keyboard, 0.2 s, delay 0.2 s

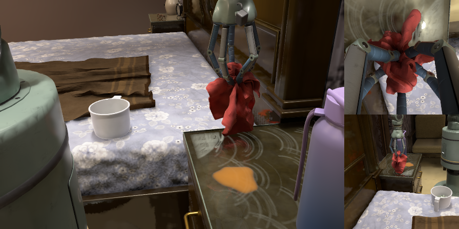R 141 250 711, 5 100 4, -57 -1 82, 12, tips 0 -11 190, 12 -4 190, 8 11 190, -7 9 190, -15 -5 190. Camera 491, -2 43 90, 100 4 0

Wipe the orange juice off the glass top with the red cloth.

> a4 f21 s37 e6 j1 z43
